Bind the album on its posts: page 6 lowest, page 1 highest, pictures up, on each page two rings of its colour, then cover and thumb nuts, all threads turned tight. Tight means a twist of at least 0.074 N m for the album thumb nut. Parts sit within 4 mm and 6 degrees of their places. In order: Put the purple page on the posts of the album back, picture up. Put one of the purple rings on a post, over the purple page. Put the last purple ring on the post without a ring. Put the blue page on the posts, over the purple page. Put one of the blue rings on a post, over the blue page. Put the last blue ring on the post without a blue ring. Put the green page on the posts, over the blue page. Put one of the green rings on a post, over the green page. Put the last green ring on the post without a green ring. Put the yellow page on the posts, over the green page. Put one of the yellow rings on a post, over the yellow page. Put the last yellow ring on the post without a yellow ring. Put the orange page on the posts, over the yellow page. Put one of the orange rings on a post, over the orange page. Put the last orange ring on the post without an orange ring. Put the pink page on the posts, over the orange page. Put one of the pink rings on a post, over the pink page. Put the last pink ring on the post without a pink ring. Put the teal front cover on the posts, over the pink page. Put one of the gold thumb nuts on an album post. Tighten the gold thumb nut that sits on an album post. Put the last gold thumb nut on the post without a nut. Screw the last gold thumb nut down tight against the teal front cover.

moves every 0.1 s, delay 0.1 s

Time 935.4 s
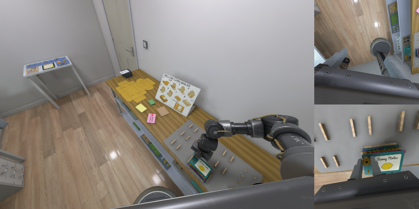C546 R562685311500600500557500418024e618592306 L370565292500600500599500511110e362485230 E493546

R500500500500557500500
R499500500500557501500
R499500500500557501500
R500500500500556500500e500503498
R500500500500557500500
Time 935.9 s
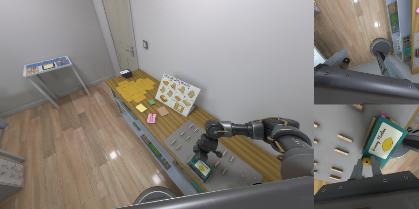C546 R562685311500600500458500409024e619595304 L370565292500600500599500511110e362486230 E493546

R500500500500558500500
R500500500500557500500
R500500500500557500500
R500500500500553500510e500501499
R500500500500534500507
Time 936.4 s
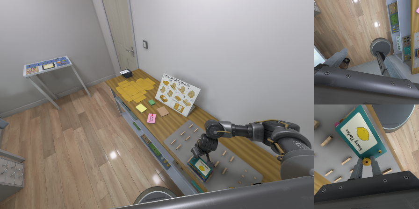C546 R562685311500600500401500489024e619596303 L370565292500600500599500511110e362485230 E493546

hold
hold
R500500499500496500500
R500500499500477500500
R500500500500456500500
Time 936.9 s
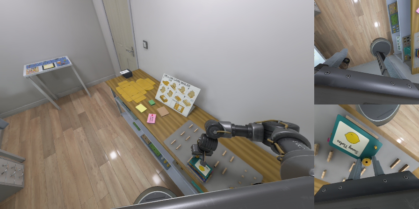C546 R562685311500600500400500504031e619596303 L370565292500600500599500511110e362486230 E493546

R500499500500445500500
R500499500500442500500
R500500500500443500500
R500500500500443500500e499494505
R500500500500443500500
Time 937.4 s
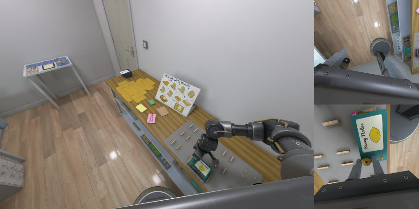C546 R562685311500600500442500419031e619595304 L370565292500600500599500511110e362485230 E493546

R500500500500443500500
R500500500500443500500
R500500500500443500500
R500500500500444500500e499495505
R500500500500443500500
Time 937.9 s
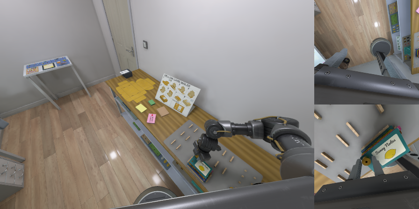C546 R562685311500600500540500408031e618593306 L370565292500600500599500511110e362486230 E493546

R500500500500443500500
R500500500500443500500
R500500500500442500500
R500499500500443500500e499494505
R500499500500443500500
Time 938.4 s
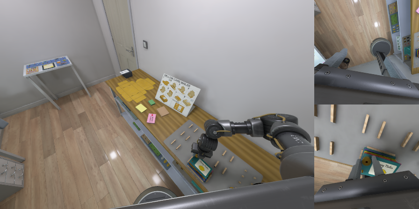C546 R562685311500600500599500488031e618590308 L370564292500600500599500511110e362485230 E493546

R500500500500443500500
R500501499500442500500
R500500500500443500500e499495504
R501499500500443500500
R501499500500443500500
